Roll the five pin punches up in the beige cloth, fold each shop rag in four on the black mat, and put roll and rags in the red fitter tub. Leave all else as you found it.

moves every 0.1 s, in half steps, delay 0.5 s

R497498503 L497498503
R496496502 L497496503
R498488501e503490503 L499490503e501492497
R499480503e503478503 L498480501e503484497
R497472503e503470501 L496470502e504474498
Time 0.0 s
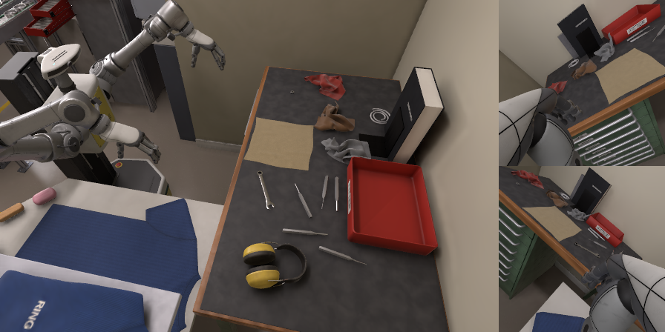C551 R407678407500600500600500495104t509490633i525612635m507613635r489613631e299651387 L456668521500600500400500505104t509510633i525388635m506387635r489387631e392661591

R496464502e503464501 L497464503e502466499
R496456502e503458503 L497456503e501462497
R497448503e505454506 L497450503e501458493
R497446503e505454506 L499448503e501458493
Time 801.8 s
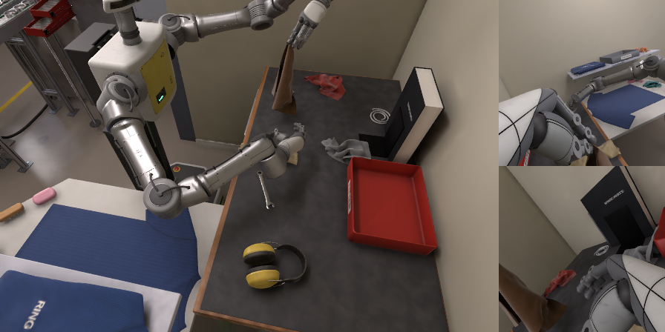C551 R535689447483531593598500518059t512513634i525589636m507588635r489589631e437673360 L539631498457590489526524594000t518455635i528448635m506447636r489448632e511638570

Lt503477490
Lt503477490
Lt503477490
Lt503477490
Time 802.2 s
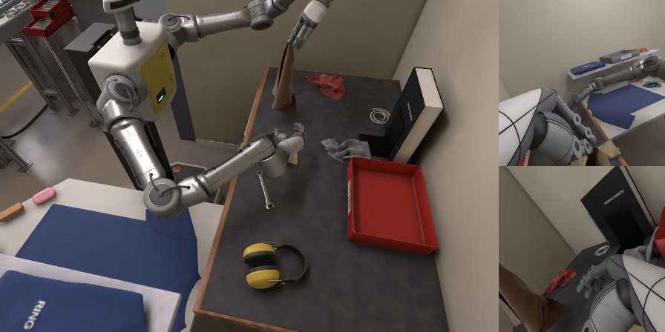C551 R535689447483531593598500518059t512513634i525589636m507588635r489589631e437673360 L539631498457590489526524594000t518455635i528448635m506447636r489448632e511638570

Lt503477490
Lt503477490
Lt503477490
Lt503477490
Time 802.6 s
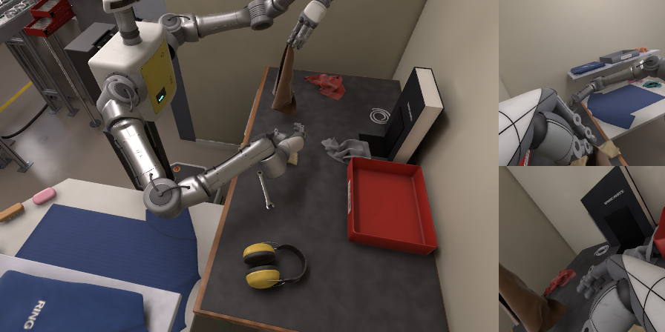C551 R535689447483531593598500518059t512513634i525589636m507588635r489589631e437673360 L539631498457590489526524594000t518455635i528448635m506447636r489448632e511638570

Lt503477490
Lt503477490
Lt503477490
Lt503477490
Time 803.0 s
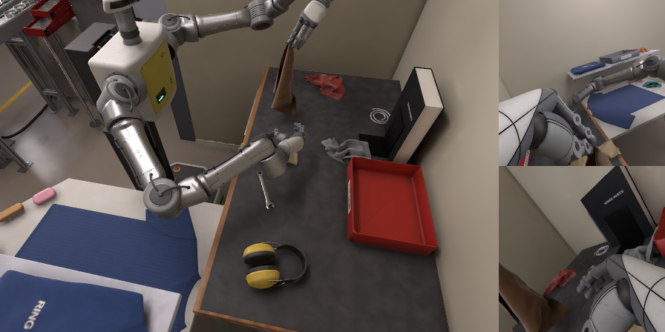C551 R535689447483531593598500518059t512513634i525589636m507588635r489589631e437673360 L539631498457590489526524594000t518455635i528448635m506447636r489448632e511638570

Lt503477490
Lt503477490
Lt503477490
Lt503477490
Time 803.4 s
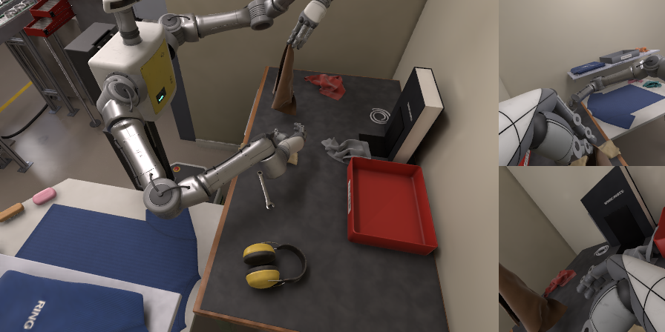C551 R535689447483531593598500518059t512513634i525589636m507588635r489589631e437673360 L539631498457590489526524594000t518455635i528448635m506447636r489448632e511638570

Lt503477490
Lt503477490
Lt503477490
Lt503477490
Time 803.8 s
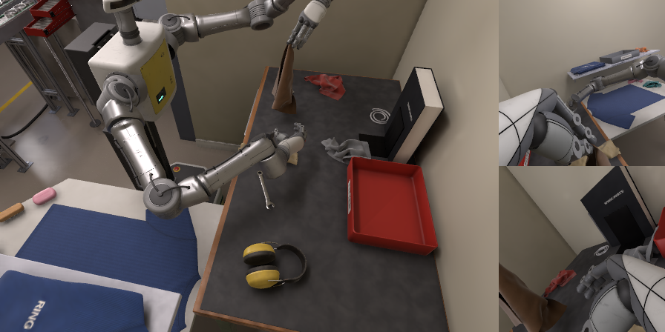C551 R535689447483531593598500518059t512513634i525589636m507588635r489589631e437673360 L539631498457590489526524594000t518455635i528448635m506447636r489448632e511638570

Lt503477490
Lt503477490
Lt503477490
Lt503477490
Lt503477490
Lt503477490
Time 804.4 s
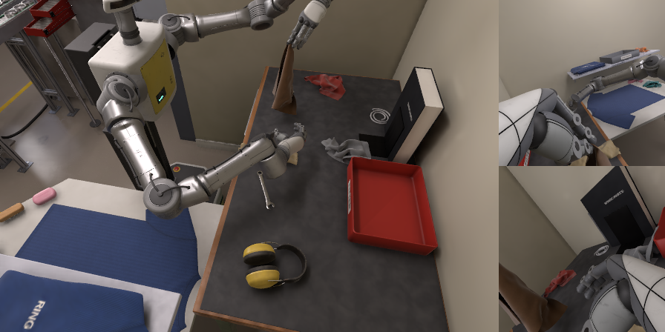C551 R535689447483531593598500518059t512513634i525589636m507588635r489589631e437673360 L539631498457590489526524594000t518455635i528448635m506447636r489448632e511638570

Lt503477490
Lt503477490
Lt503477490
Lt503477490
Lt503477490
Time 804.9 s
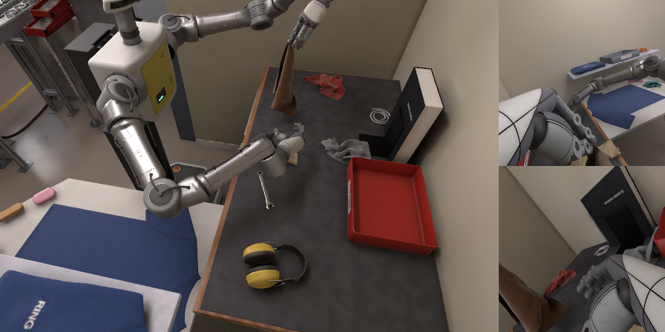C551 R535689447483531593598500518059t512513634i525589636m507588635r489589631e437673360 L539631498457590489526524594000t518455635i528448635m506447636r489448632e511638570

Lt503477490
R497496503500498500500t501505500i500497500m500496500r500497500 L495498502t503477490
R499492507500494500500t501506500i500493500m500495500r500495500 L490498502t503477490
R501488513500490500500i500490500m500495500 L486498504t503477490
R504484518502488499500t501504500i500495500m500495500r500495500 L483498506t503477490
R505480524503484501500t501504500i500496500m500495500r500495500 L477498506t503477490
R506474528501478502500r500495500 L472496506t503477490
